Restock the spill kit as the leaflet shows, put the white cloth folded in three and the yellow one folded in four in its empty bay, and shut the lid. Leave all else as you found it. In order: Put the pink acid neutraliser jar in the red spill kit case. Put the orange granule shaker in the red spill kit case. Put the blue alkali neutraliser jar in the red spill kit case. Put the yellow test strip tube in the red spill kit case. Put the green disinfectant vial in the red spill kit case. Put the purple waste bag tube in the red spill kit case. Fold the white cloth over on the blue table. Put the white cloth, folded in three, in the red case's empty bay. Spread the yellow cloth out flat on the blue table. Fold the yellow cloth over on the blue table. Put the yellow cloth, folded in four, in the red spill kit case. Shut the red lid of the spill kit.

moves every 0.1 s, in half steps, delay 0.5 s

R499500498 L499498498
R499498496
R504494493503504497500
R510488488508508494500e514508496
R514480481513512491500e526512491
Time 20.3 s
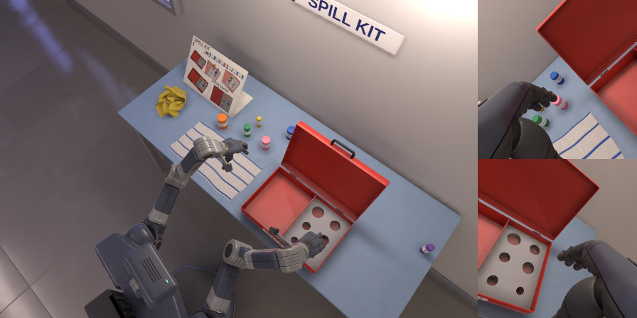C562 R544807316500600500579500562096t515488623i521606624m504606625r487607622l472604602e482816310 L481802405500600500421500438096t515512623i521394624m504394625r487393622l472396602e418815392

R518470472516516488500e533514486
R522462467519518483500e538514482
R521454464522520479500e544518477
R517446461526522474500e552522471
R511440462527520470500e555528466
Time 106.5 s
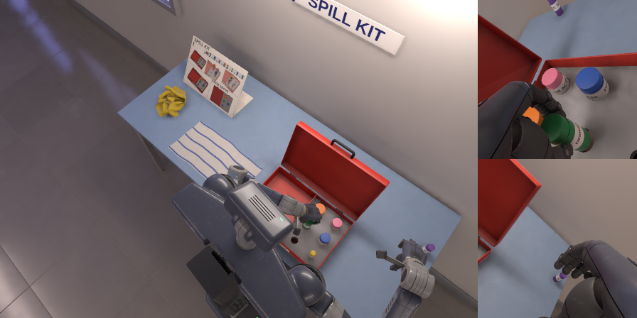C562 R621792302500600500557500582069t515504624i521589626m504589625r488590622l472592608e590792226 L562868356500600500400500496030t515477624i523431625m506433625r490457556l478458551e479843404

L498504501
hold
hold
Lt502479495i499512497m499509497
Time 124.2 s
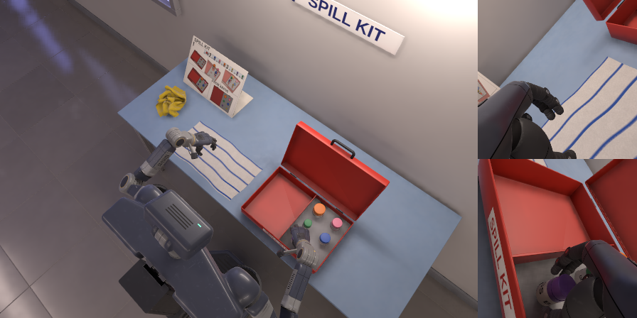C562 R546879339502600503495497600045t515517624i523576625m506577625r490541562l478540555e522840240 L444845440500600500415500447051t515486624i523421625m506421625r490460566l478461560e365829388

Rl501500501
Rr500499501 Lt500502501i500496501m500498501r500500501
Rl500499501 Lt500510501i500487501m500491501r500502512l501501504
Lt500519500i498482500m499482501r498488541l501500525
Lt500522498i498479498m498478500r495456553l497476545
Lt500516498m498482499r497433538l492442539
Rl501500500 Li499493498r500454515l492438516
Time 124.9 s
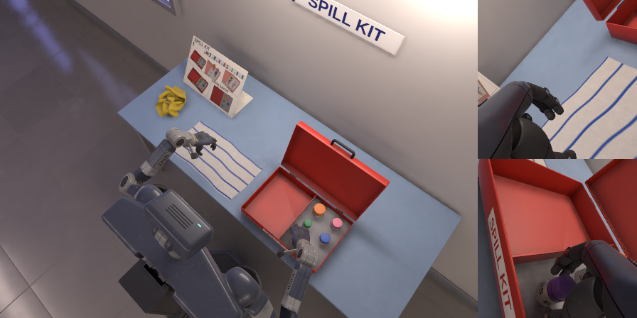C562 R546879339502600503495497600045t515517624i523576625m506577625r490541566l479540559e522840240 L444845440500600500415500447051t515486624i523421625m506421625r490460566l478461560e365829388

Lr502478500l496463497
Lr501490498l500487495
R499494498 L501500498500502500500t500492501i500503500m500504500r500500499l501511504
R499462498 L513512504500516500500t500484501i500510500m500512500r500510499l501508503
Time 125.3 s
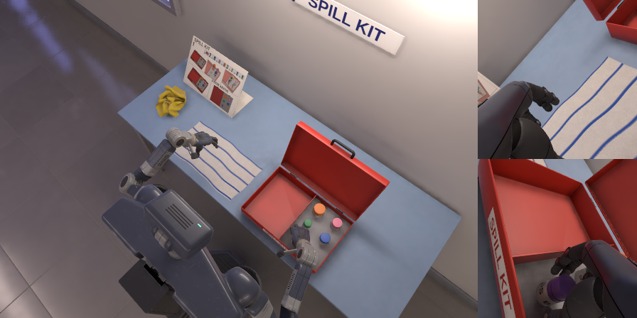C562 R546879339502600503495497600045t515517624i523576625m506577625r490540566l478539560e522840240 L444845440500600500415500447096t515510624i522396625m505397626r486421622l476437607e365829388

R498426499t500496500i501504500m501503500 L526524512500530500500t500485501m500512500l501507503
R495412505e546470505 L531530515500536500500t500488500i500506499m500512500r500511500l500508501
R484418512500496500500t500497500i500503500 L531530515501536498500t500489500i500508499m500512500r500512500l500509501
R457450534500490500500m500501500 L532530513501536498500t500494500i500510500m500512500r500510500l500506500
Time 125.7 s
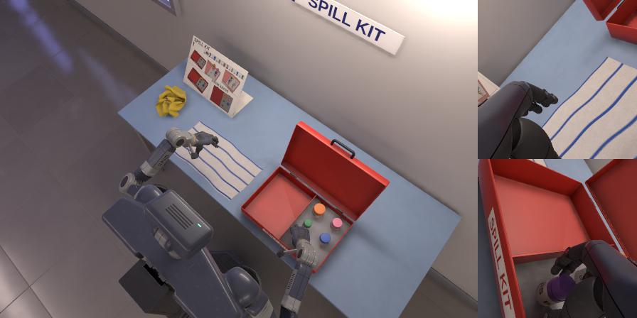C562 R546879339502600503495497600045t515517624i523576625m506577625r490540566l479539559e522840240 L444845440500600500415500447096t515511623i521398625m504394625r488396622l472399604e365829388

R430484555500486500500 L532528513500536500500t500495500i500509500m500505500r500505500l500501500
R419504564500484500500 L531528515500536500500m500505500r500502500
R419512566500482500500 L531530515501536498500t500497500i500501500m500501500
R419514566500482500500e529502575 L529530515502536499500t500488498i500505499m500504499e532486532
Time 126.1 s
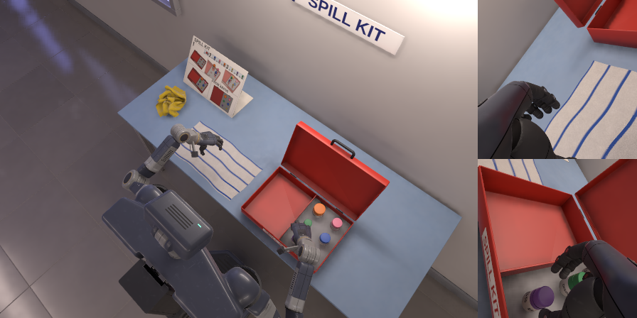C562 R545863340502600503494497600051t515514624i524580625m507579626r490540566l479539559e528836241 L449850443500600500406499467070t515494624i521409626m504409625r488410622l473414609e368829392

R419514566500484500500 L529528515502536501500t500497500i500502500m500501500
R417514564500484500500 L532528513500534500500t500503500i501500500
R417514566499482502500 L532528513500534500500
R419514566499482502500 L530530513500536500500
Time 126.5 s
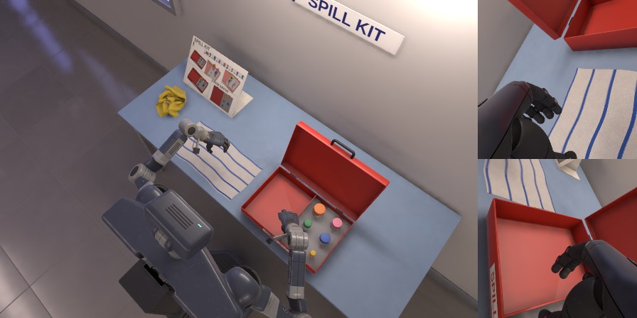C562 R530860352502600503483497599052t515513624i523580625m507580626r490540566l479539559e536835251 L457857446500600499400500495054t515487624i521419626m504418625r488418622l472417609e374827399

R419514566502482501500e503492592 L532530513501536498500i500499500
R419514564502482501500e497488593 L532528513501536498500
R419512564500484500500e488488594 L532528513502536501500
R417514564500484500500e480486594 L532528513502536501500
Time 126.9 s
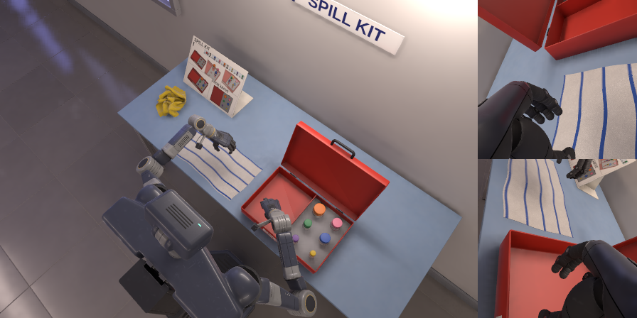C562 R512863367501600502470498595052t515513624i523580625m507580626r490540566l479539559e541836269 L464864450500600499402500522050t515484624i521421625m504420625r488419622l473417609e383824406

R419514566502482501500e472482590 L530526513500534500500
R421512567502482501500e467480588 L517514507500520500500
R419512564502482501500e459478586 L504502499502506499500
R417512564502484501500e451478584
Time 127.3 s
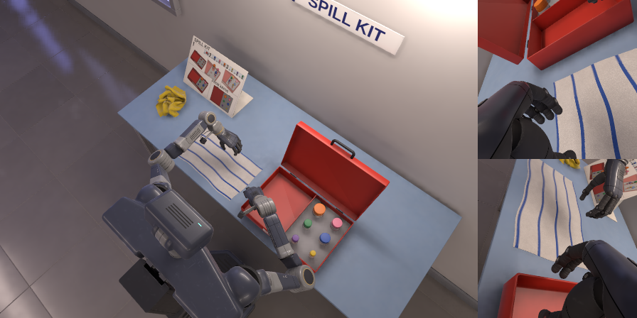C562 R494867383500600501457499591052t515513624i523580625m507580626r490540566l479539559e542835290 L471871453500600499412500548052t515487624i521420625m504419625r488419622l473417609e396821412

R419512566502484501500e444474582
R421514567502482501500
R423512567502482501500
R423512567499484502500
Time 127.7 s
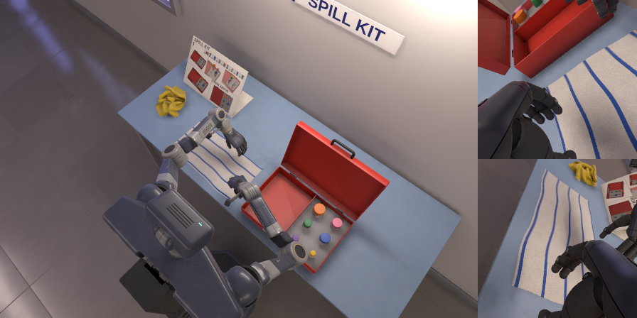C562 R476870398500600500446500584052t515513624i523580625m507580626r490540566l479539559e536831311 L476876456500600499423500564052t515487624i521420625m504419625r488419622l473417609e412815416

R428512563501484502500
R456506537502490501500 L499498496
hold
R504496499
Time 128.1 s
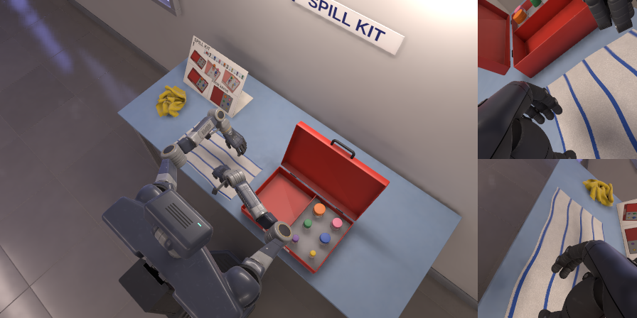C562 R457874413500600500435500576052t515513624i523580625m507580626r490540566l479539559e523825329 L476876456500600500423500564052t515487624i521420625m504419625r488419622l473417609e411816416

hold
R503498497502500501500
hold
hold
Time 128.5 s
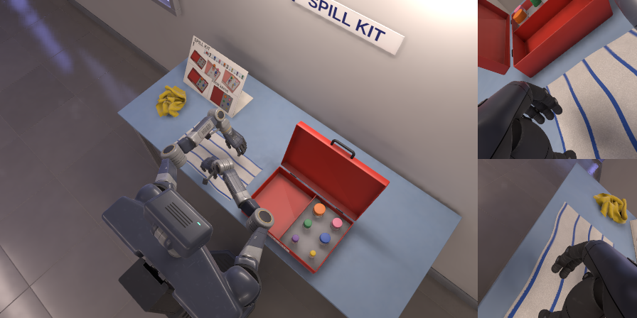C562 R445876424500600499428501570052t515513624i523580625m507580626r490540566l479539559e504820341 L476876456500600500423500564052t515487624i521420625m504419625r488419622l473417609e411816416

hold
L499496496
hold
hold
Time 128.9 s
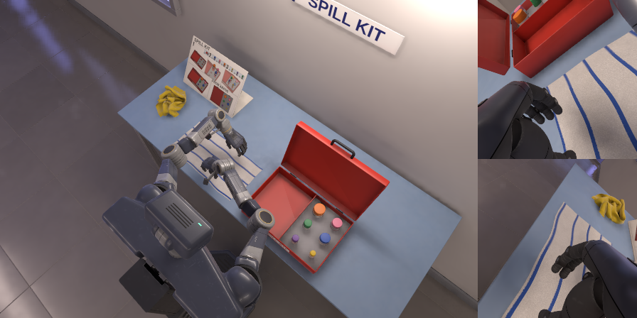C562 R445876424500600500428500570052t515513624i523580625m507580626r490540566l479539559e505820341 L476876456500600500423500564052t515487624i521420625m504419625r488419622l473417609e412816416

hold
Rt500499500i500502501
Rt500494501i500508502m500505501r500499505l500500501
Rt500485501i499516501m499513501r500501524l501498514
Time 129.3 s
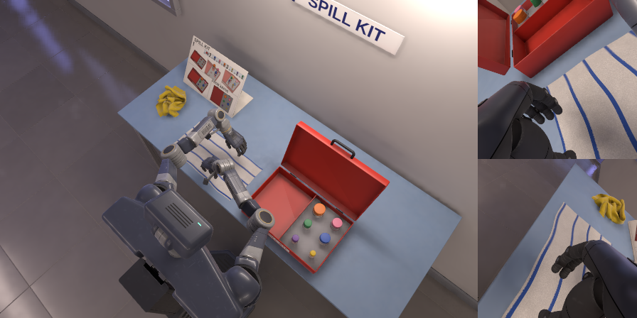C562 R445876424500600500428500570052t515513624i523580625m507580626r490540566l479539559e505820341 L476876456500600500423500564052t515487624i521420625m504419625r488419622l473417609e411816416

Rt500479499i498517499m498521500r497526550l499510538
Rt500482498i498516498m498520499r497561548l494542546
Rt500489498m498513499r497560528l492562528
Ri499505499m499506499r501534506l495550505
Rr501515498l499524494
Rr501508498l500510495
R499502496 L499502496
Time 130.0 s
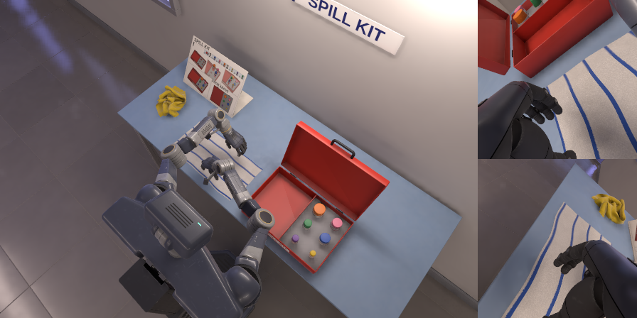C562 R445876424500600500428500570087t515495625i522598626m505597626r488551608l479541589e505820341 L476876456500600500423500564052t515487624i521420625m504419625r488419622l473417609e411816416

R499514496e499510504 L499514496e508510502
R499524498e499522504 L499524496e508522502
R501524498e499524502 L501522498e508524502
R501510498e499514502 L501510498500500500500e508512502
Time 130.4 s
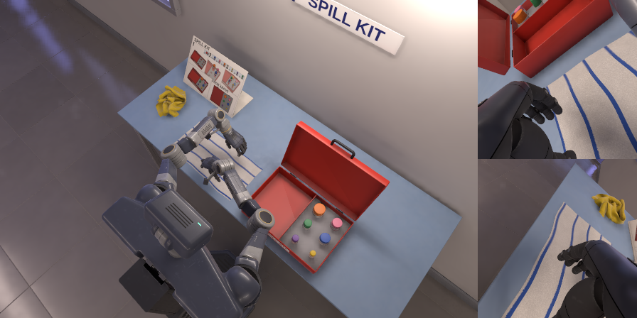C562 R445876424500600500428500570096t515488623i521606624m504606625r488601623l472599605e505820341 L476876456500600500423500564052t515487624i521420625m504419625r488419622l473417609e411816416

hold
hold
hold
hold
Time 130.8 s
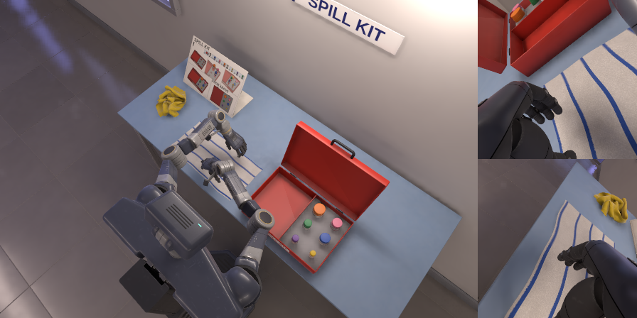C562 R445879424500600500428500570096t515488623i521605624m504606625r488607621l472602603e505822341 L476879456500600500423500564052t515487624i521420625m504419625r488419622l473417609e411819416

R498508493t500506502i500498501m500497500r500497500l500497502 L503508497
R497516489t500516501i500489501m500489500r500489500l500490505 L507516496
R497520489t500515501i500489501m500488500r500488500 L510518494
R498520491t500510500i500488500m500488500r500488500l500490504 L510518494
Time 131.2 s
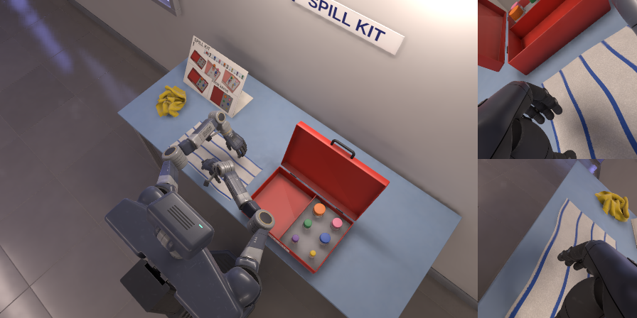C562 R445881424500600500428500570096t515488623i521605624m504606625r488607621l472602603e505824341 L476881456500600500424500564052t515487624i521420625m504419625r488419622l473417609e411820416

R498518491t500510500i500489500m500488500r500488500l500489502 L505516495502498501500
R500514494501498498500t500505500i500489500m500488500r500488500l500495501 L503514497
R499514496t500504500i500496500m500494500r500495500l500497500 L501514496
R499512496500500500500t500503500i500496500m500495500r500495500l500498499 L501512496500500500500
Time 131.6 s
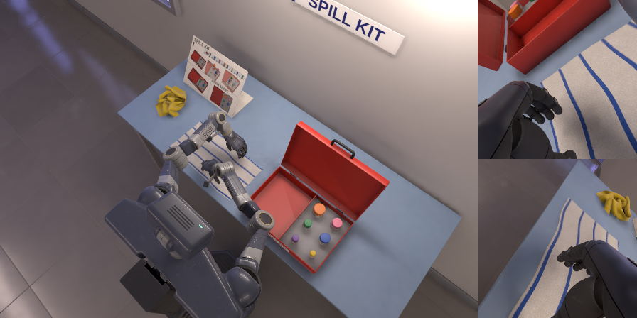C562 R445883423500600500428500570092t515494625i521601626m504602625r488602622l472598606e505825341 L476883456500600500423500564052t515487624i521420625m504419625r488419622l473417609e413821416

R501512496i500497500m500497500 L501510498
R501510496t500503500 L501510496
R499508496t500503500 L499508496
R499506498t500511499i500494500m500496500 L499506496
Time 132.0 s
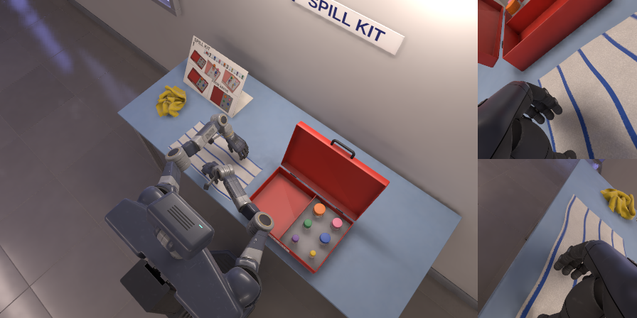C562 R445887422500600500428500569061t515509625i521585626m504586625r488586621l472585610e504827340 L478887456500600500423500564052t515487624i521420625m504419625r488419622l473417609e415822415

R501504498t500502500i500498500m500499500r500497500l500498500 L499504496
R501506496t500499500i500501500m500501500r499500500l500500501 L499504496
R501508496t500495500r500501500l500501500 L499506496
R501510496t500495500l500501500 L499508498
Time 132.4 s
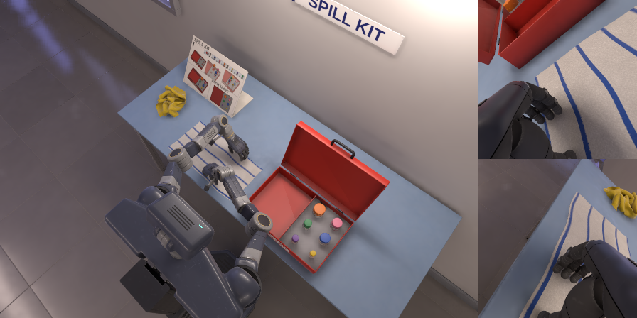C562 R445890422500600500428500569054t515512625i521581626m504581625r488581621l472582609e503828339 L478890456500600500423500564052t515487624i521420625m504419625r488419622l473417609e417822415

Rt500495500i501502500
R504510495m500501500 Lm499499500
hold
Li499499500
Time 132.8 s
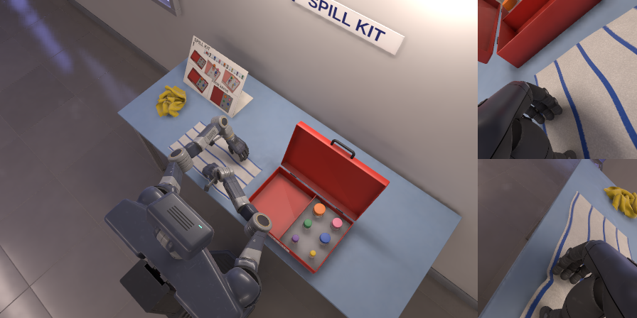C562 R444891422500600500428500569047t515517624i521578626m504579625r488579622l472582609e503828339 L478891456500600500423500564052t515487624i521420625m504420625r488419622l473417609e418823415

Rt501497500 Lm500499501
R503508497 L499506498t500499501
R503504497t500503501i500497500m500497501r500496500l500495500 L499504498t500495500i500504500m500503500r500504500l500504500
Rt500505500i500495500m500496500r500495500l500494500 Li500505500m500505500r500505500l500505500
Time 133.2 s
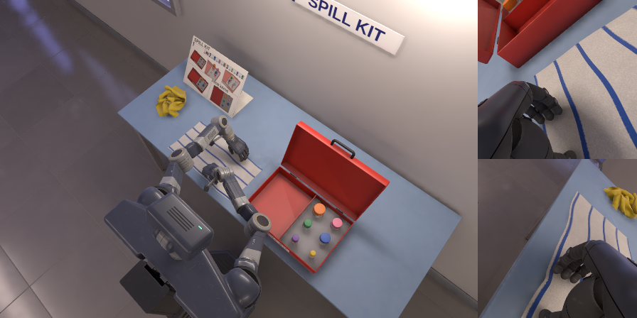C562 R444891422500600500428500569052t515513624i521580625m504580625r488581621l472583609e502828339 L478891456501600500423500564052t515487624i521420625m504420625r488419622l473417609e419822415

Rm500495500r500495500l500494500 Lt500495500r500505500l500505500
Rt500505500i500495500m500495500r500495500l500494500 Lt500496500i500505500m500505500r500505500l500505500
Rt500505500i500495500m500495500r500495500l500494500 Lt500496500i500505500m500505500r500505500l500505500
Ri500495500m500495500r500495500l500495500 Lt500496500i500505500r500505500l500505500
Rt500505500i500495500m500495500r500495500l500495500 Lt500496500i500505500m500504500r500505500l500505500
Rt500505500i500495500m500495500r500495500l500495500 Lt499495500i500505500m500504500r500505500l500505500
Rt500505500i500495500m500495500r500495500l500495500 Li500505500m500504500r500505500l500505500
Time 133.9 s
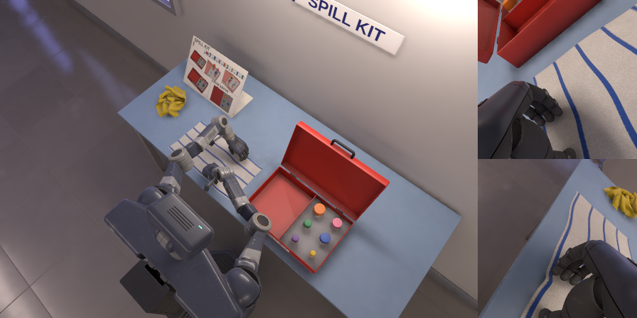C562 R444891422500600500428500569046t515515624i521577625m504577625r488576622l472577609e502828339 L478891456500600500423500564046t515484624i521423625m504424625r488423622l472421609e419822415

Rt500505500i500495500m500495500r500495500l500495500 Lt500495500i500505500m500504500r500505500l500505500
Rt500505500i500495500m500495500r500495500l501495500 Lt500495500i500505500m500504500r500505500l500505500
Rt500506500i500495500m500495500r500495500l501495500 Lt500494500i500505500m500504500r500505500l500505500
Rt501506500i500495500m500495500r500495500l500495500 Lt500494500i500505500m500504500r500505500l500505500
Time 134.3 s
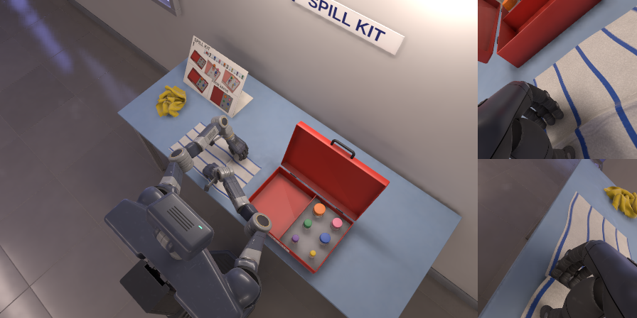C562 R444891422500600500428500569037t515519624i521571625m504571625r488570622l472570609e502828339 L478891456500600500423500564038t516481624i521429625m504429625r488429622l472428609e418822415

Rt501506500i500494500m500495500r500495500l500495500 Lt500494500i500505500m500504500r500505500l500505500
Rt501506500i500494500m500495500r500495500l500495500 Lt499494500i500505500m500504500r500505500l500505500
Rt500506500i500494500m500495500r500495500l500495500 Lt499494500i500505500m500505500r500505500l501506500
Rt500507500i500493500m500495500r500495500l500495500 Lt499493499i500505500m500505500r500505500l501506500
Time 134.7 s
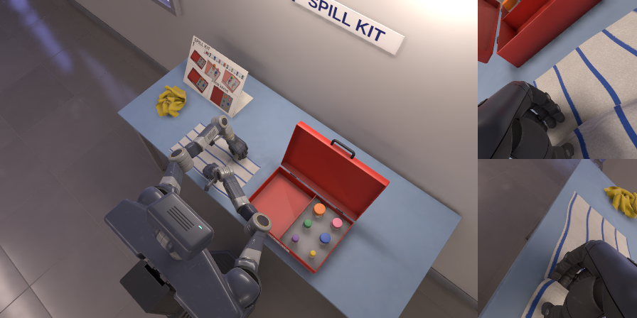C562 R444891422500600500428500569025t514524625i521565626m504564625r488563622l472563609e502828339 L478891456500600500423500564027t515476625i521435625m504435625r488437622l472435609e418822415

Rt500507500i500493500m500495500r500495500l500495500 Lt500492499i500506499m500505500r500505500l500506500
Rt500507500i500492499m500495500r500495500l500495500 Lt500493499i500506499m500505500r500505500l500505500
Rt500508499i500491497m500494499r500495500 Lt500495500i500506500m500505500r500505500l500505500
Rt500503499m500494499r500496500 Lt500494500m500505500r500505500
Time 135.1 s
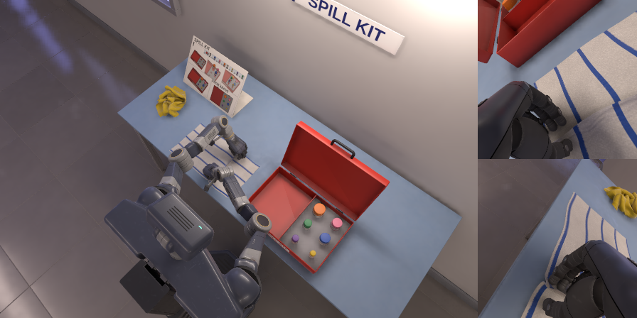C562 R444891422500600500428500569016t515528625i521560626m504558625r488557622l472557609e502828339 L478891456500600500423500564017t516472625i521440626m504439625r488442622l472441609e418822415

Rt501513496i500492497m500496498 Lt500494500i500506499m500505500
Rt503527490i499486495m501493496 Lt500492499i500506498m500505500
Rt505539482i497480491m501490494 Lt501489497i500508497m500502499
Rt505540479i496478489m501489493 Lt502475490i499516494m501506497
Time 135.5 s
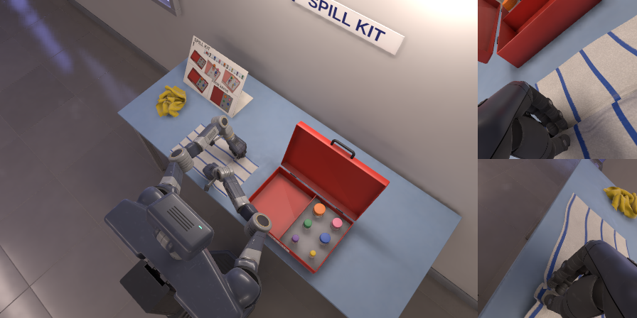C562 R444890422500600500428500569005t515534626i521554627m504553626r488551622l472551609e503828339 L479891456500600500423500564005t515465625i521445625m504446625r488448622l472448609e419822415

Rt504539480m500489494 Lt504465482i498518491m501509495
Lt505463480i496519490m501510494
Lm501511494
Lt507470483
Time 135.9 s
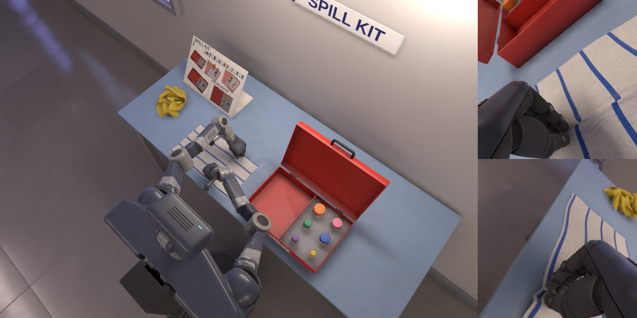C562 R444890423500600500428500569001t515535625i522551626m504552626r488548622l472549609e502828339 L478891456500600500423500564000t515463626i521448626m504450626r488453622l472451609e419822415

Li497519490
hold
Lt507473484
hold
